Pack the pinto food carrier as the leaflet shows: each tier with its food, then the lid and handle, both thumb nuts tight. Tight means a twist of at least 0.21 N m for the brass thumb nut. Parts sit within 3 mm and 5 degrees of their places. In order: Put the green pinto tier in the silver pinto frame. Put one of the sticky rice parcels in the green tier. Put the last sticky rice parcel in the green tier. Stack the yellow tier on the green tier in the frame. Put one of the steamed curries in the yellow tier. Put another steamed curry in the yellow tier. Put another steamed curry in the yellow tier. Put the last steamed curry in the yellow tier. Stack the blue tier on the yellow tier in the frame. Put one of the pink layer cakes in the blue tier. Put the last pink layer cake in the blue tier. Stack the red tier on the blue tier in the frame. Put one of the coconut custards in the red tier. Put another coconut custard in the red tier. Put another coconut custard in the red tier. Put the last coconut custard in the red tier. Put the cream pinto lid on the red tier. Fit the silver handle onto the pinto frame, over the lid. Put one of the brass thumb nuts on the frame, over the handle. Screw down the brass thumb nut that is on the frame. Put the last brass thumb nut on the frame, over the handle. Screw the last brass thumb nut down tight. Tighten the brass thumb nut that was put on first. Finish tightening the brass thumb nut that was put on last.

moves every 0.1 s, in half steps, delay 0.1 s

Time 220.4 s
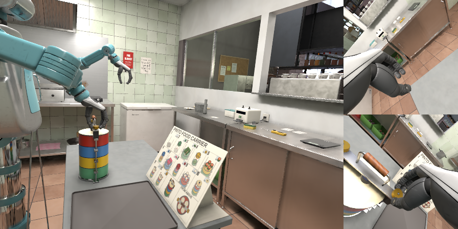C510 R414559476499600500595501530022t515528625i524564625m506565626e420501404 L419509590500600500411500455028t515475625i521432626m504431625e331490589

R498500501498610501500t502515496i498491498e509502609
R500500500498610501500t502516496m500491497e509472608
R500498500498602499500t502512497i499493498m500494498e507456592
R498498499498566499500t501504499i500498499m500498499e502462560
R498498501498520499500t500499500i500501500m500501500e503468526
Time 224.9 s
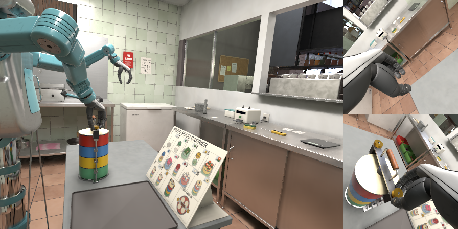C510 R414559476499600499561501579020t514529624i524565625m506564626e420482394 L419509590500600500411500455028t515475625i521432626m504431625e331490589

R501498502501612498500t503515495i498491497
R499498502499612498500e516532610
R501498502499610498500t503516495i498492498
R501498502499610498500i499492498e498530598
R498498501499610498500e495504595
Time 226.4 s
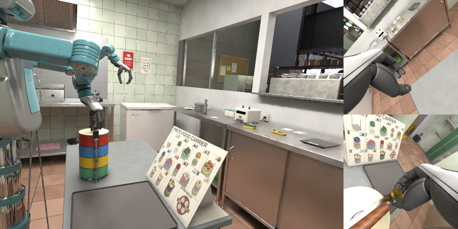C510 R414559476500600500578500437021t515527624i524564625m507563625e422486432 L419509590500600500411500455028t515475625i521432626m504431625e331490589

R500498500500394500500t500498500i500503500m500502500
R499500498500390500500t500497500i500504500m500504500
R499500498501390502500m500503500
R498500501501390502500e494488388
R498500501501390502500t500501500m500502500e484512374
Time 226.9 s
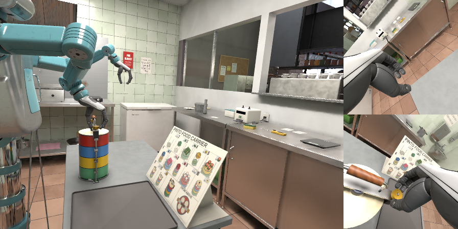C510 R415559476500600500598500522029t515524624i524568625m507568626e423477415 L419509590500600500411500455028t515475625i521432626m504431625e331490589

R499502498500390500500t500504500i499497500m500497500e476518376
R501502498502388501500t500506500i499495500m500495500
R502500499502396501500t500506500i500495500
R502498501502436501500t500505500i500497500m499500500
R501498502502486501500t500502499m500498499
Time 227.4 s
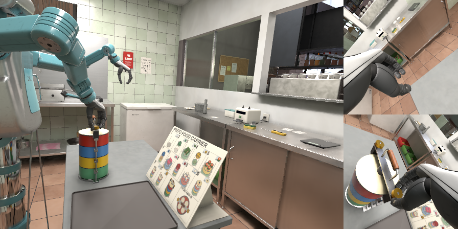C510 R415559476500600499528501596022t515528625i524566626m507565626e419472392 L419509590500600500411500455028t515475625i521432626m504431625e331489589

R500500500501542502500t501509498i499497499m500495498e498550486 Le500502500
R500500500500586500500t501515495i499495498m500493497
R502500499500608500500t502513497e513564540
R502498501502612499500t502512496i499494498m499493497
R502498501501612498500t502514496m499492497e520540594
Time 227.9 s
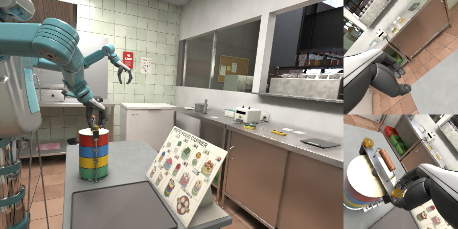C510 R414559476499600499569501573020t515530624i524564625m507565625e420483394 L419509590500600500411500455028t515475625i521432626m504431625e331490589

R502498501499610498500i499494498e516528610
R502498501498610499500t502515496
R502498501498610499500e499524602
R500498500498610499500e498490598
R500498500499604498500t501512497i499496499m500495499e495464588
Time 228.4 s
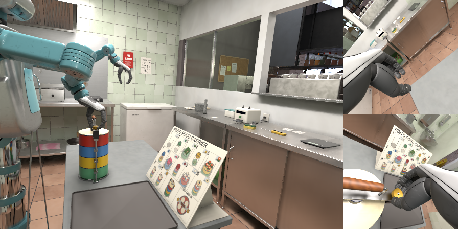C510 R414559476499600500596501471019t515529624i524564625m506563625e422491424 L419509590500600500411500455028t515475625i521432626m504431625e331490589

R502498499499568498500t500504499i500498500m500498500e495466557
R502498499499520498500t500499500i500501500m500501500e497468528
R502498499500462500500t501498500i500501500e503462495
R502498499500416500500t501498500i500502500m500502500
R500500500498394501500t500498500i500503500m500502500
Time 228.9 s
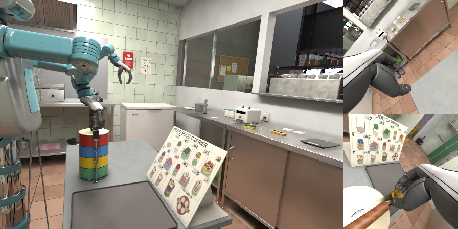C510 R415559477500600501589500453023t515527624i524565625m506565625e423482428 L419509590500600500411500455028t515475625i521432626m504431625e331490589

R499500498498388501500m500503500
R499500498500388500500t499499500i500501500
R498500501501388502500t500499500e495490383
R498500501501388502500e484512367
R499500498502390501500t500504500i500498500m501498500e475514378
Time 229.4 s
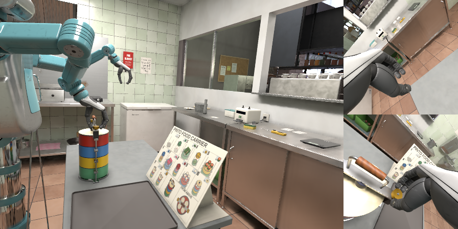C510 R414559477499600499586501550028t515525624i524567625m506568625e422478402 L419509590500600500411500455028t515475625i521432626m504431625e331490589

R501500498502388499500t500506500i500496500m501495500
R502500499502396499500
R503496503502436501500t500505500i499501500m500501500e493464491
R502498501502486501500t500505499i499499500m500498499
R502500499500542500500t500512497i499496499m500496498
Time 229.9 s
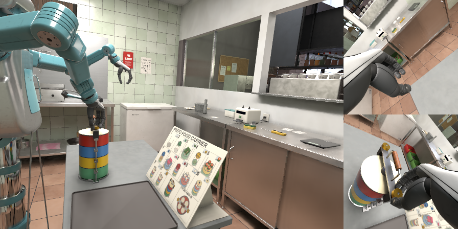C510 R414559476500600499526501597023t516527625i524565625m506566625e419473392 L419509590500600500411500455028t515475625i521432626m504431625e331490589

R502500501500584500500t501517494i499493498m500493497
R502500501500606500500t501514495
R502498501502610499500t502514495m499493497
R502498501501610498500e519542592
R502498501499610498500m499493498e516528610
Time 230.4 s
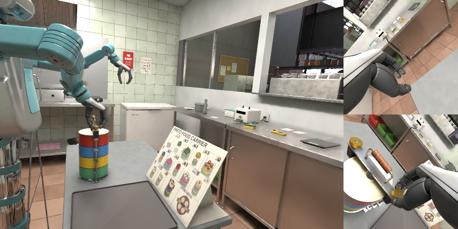C510 R414559476499600500582501557020t515530624i524564625m507565625e421486398 L419509590500600500411500455028t515475625i521432626m504431625e331490589

R504498499498610499500e507528608
R502498499498610501500e500520598
R502498499498610501500e497492594
R502498499498602499500t501511497i500496499m500496498e495464588
R501498498498566499500t500504499i500499499m500498499e495464557
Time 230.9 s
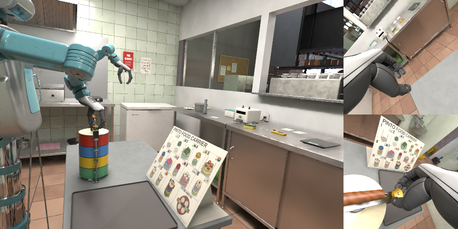C510 R414559477499600501588501453020t515529624i523564625m506564625e422489429 L419509590500600500411500455028t515475625i521432626m504431625e331490589

R501498498498520501500t500499500i500501500m500501500e498470523
R501498498500462500500t500499500i500502500m500501500e503460495
R501498498500416500500t500499500i500502500m500502500
R499500498500394500500t500498500i500503500m500503500
R499500498500388500500i500502500
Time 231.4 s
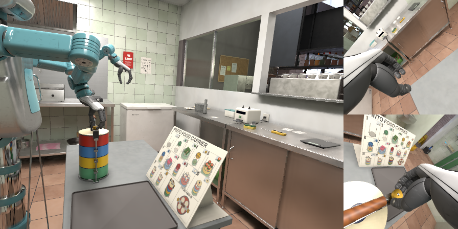C510 R415559476500600500596500471025t516526624i524566625m506566625e423480425 L419509590500600500411500455028t515475625i521432626m504431625e331490589

R500500500501388502500
R498500501501388502500e493496384
R498500501500388500500e485514369
R499500498502388499500t499503500i500500501m500498500e475516378
R499500498502386499500t499505500i500498501m500496500
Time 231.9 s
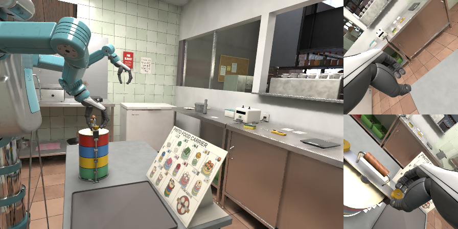C510 R414559476500600499575501566028t516525624i524567625m506568625e421478397 L419509590500600500411500455028t515475625i521432626m504431625e331490589

R500498500502394501500t500505500i500497500
R502496501502434501500t500505500i500495500m500496500
Rt500502500i500498500m501500500
Rt500508498i499497499m500498499e499504496
Rt501515496i499494498m500496498
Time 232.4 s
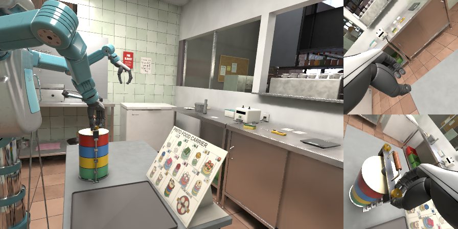C510 R414559476500600499525501597022t515528625i524565626m506564625e419471392 L419509590500600500411500455028t515475625i521432626m504431625e331490589

Rt501516495i499493498m500494498
Rt501516495i499491498m500493498
R501500502500508500500
R499502502500544500500
R499502502500584500500t501516495e507558511
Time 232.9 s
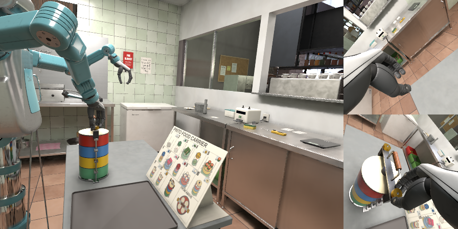C510 R414559476500600500527501596019t515529624i524564625m507563625e419473391 L419509590500600500411500455028t515475625i521432626m504431625e331490589

R501500502499606498500
R501500502499610498500
R501500502501610498500e519544592
R501500502501612498500t504517495i499493498
R501500502499612498500e505544602
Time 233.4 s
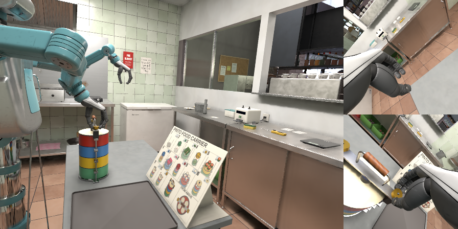C510 R414559476499600500592501540019t513529624i524563625m507563625e422487404 L419509590500600500411500455028t515475625i521432626m504431625e331490589

R501500502498610501500e499526600
R501500502498610501500e496494599
R500500500498602499500t504513497i499495499m499496499e495468588
R500500500499566498500t501504499i500498499m500498499e495468557
R501500502499522498500t500499500i500501500m500501500e499470525
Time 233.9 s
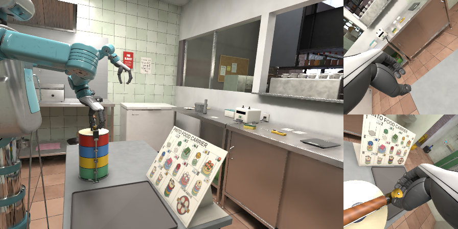C510 R414559476500600500584500446019t514529624i524564625m506563625e422489428 L419509590500600500411500455028t515475625i521432626m504431625e331490589

R502500499500462500500t500498500i500501500e503464495
R500500500500416500500t500498500i500502500m500502500
R500500500500394500500t500498500i500502500m500502500
R500500500500390500500t500497500i500504500m500504500
R500500500500390500500i500503500m500503500
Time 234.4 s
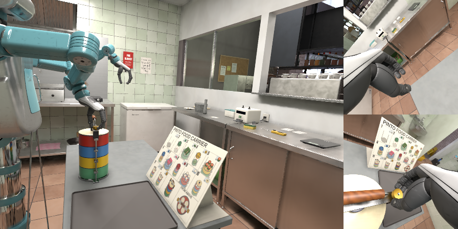C510 R414559477500600500598500482025t513526624i524566625m506566625e423481425 L419509590500600500411500455028t515475625i521432626m504431625e331490589

R500500500500390500500e494484390
R498500499501390502500t501500500e483510372
R499500498501390502500t502504500i499496500m500497500e476514374
R501500498500388500500t501506500i499494500m500495500
R502498501502396499500
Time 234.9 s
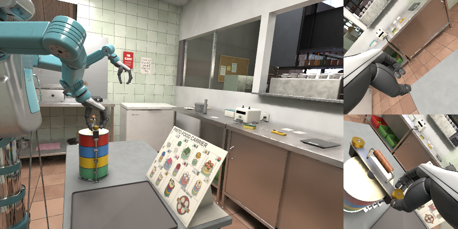C510 R414559476500600499567501574029t514525624i524568626m506568625e421479397 L419509590500600500411500455028t515475625i521432626m504431625e331490589

R503498503502438501500t500505500i500499500m500501500
R502498501502486501500t500503499i500498499m500498499e498498492
R502500499501542502500t501509497i500496498m500496498
R504502499500586500500t501515495i499493498m500493498
R502500501500608500500
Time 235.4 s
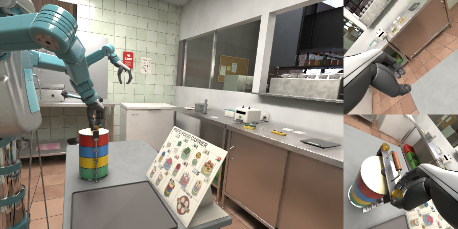C510 R414559476500600500536501593021t515528624i524563625m506566625e419476391 L419509590500600500411500455028t515475625i521432626m504431625e331490589

R502498501500612500500t501514496i499493498m499493497e520546573
R502500501500610500500
R502500499499610498500e515534606
R502498499499610498500m500494498e506532604
R502500499498610499500e499522602
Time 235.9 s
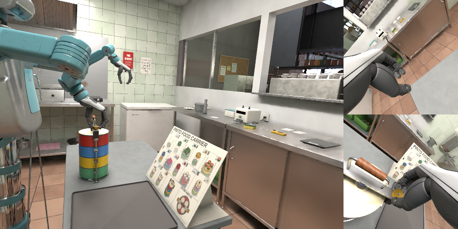C510 R414559477499600501598501520019t515529624i524562625m506565624e423490409 L419509590500600500411500455028t515475625i521432626m504431625e331490589

R499500498498610501500e496490599
R499498498498602501500t501511497i499496499m500495498e495466586
R499498498498566499500t500504499i500499499m500498499e496470553
R499498498499518498500t500499500i500501500m500501500e498472523
R499500498500460500500t500498500i500501500e504460493
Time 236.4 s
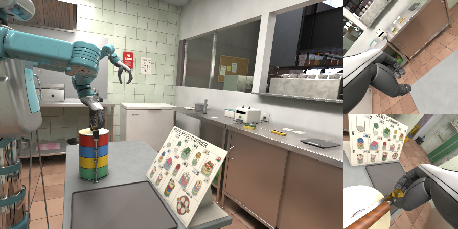C510 R414559477500600500578500437020t515529624i524563625m506565625e422488431 L419509590500600500411500455028t515475625i521432626m504431625e331490589

R499500498500416500500t500498500i500502500m500502500
R500500500500394500500t500498500i500502500m500503500
R500500500500388500500t499498500i500502500m500502500
R500498500500388500500
R498498501501388502500i500502500e494494381
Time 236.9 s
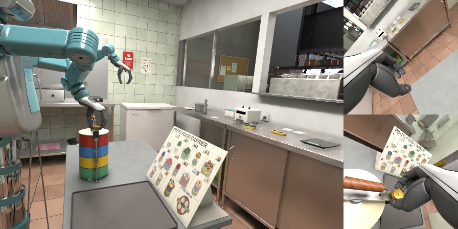C510 R415559477500600500600500501026t515526624i524565625m506568625e423479421 L419509590500600500411500455028t515475625i521432626m504431625e331490589

R498500501501388502500i500502500e484514367
R499500498502388501500t500503500i499499501m500498501e474516376
R502498499502388499500t500505500i499497501m500496501
R501498502502394499500t500505500i500496500m500496500
R501496504504434501500t500504500i500494500m500494500
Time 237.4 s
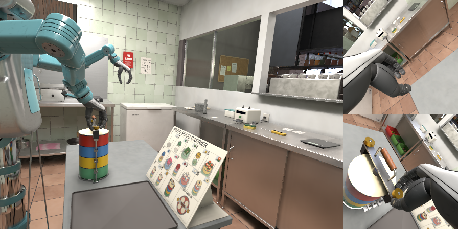C510 R414559476500600498552501586024t515527624i524566626m506567626e420477393 L419509589500600500411500455028t515475625i521432626m504431625e331490589

R503498503504484501500t500502499i500498499m500498499
R502500499500542500500t500510497i499497499m500497498
R502500499500586500500t501517495i499495498m500496497
R502498499502606499500t501517495i499494498m500494497
R502498501501610498500m500493498
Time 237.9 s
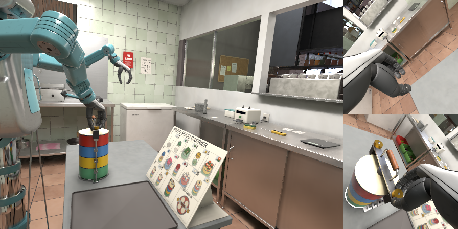C510 R414559476499600499554501584020t515529624i524563625m506565625e419480392 L419509590500600500411500455028t515475625i521432626m504431625e331490589

R502498501499610498500i499493498e518544597
R502498499500610500500e513528608
R502498499499610498500m499492497
R502498499498610499500e499520602
R501500498498608501500e497488596
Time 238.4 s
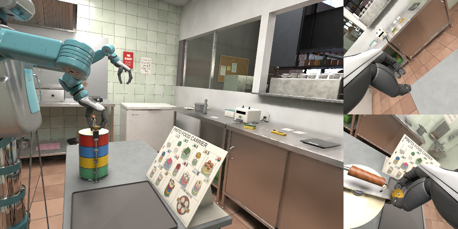C510 R414559477500600501599500490019t514529624i524562625m507565625e422493420 L419509590500600500411500455028t515475625i521432626m504431625e331490589

R501498498498600501500e495464586
R499498498498566499500e496472553
hold
hold
hold
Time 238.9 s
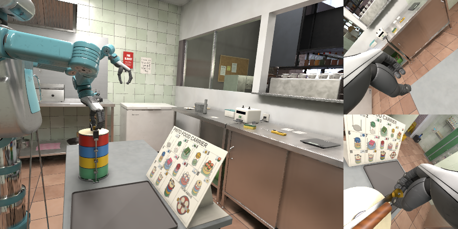C510 R414559477500600500577500436019t515529624i524562625m506564625e422488431 L419509590500600500411500455028t515475625i521432626m504431625e331490589

R499498496500500500500t502511497i499496499m500495498e500492500
R499498496500494500500t501504499i500498499m500498499e502480499
R499498496501456502500t500499500i500501500m500501500e505464486
R499498498501414502500t499499500i500501500m500502500
R499498498500394500500t499499500i500502500m500502500
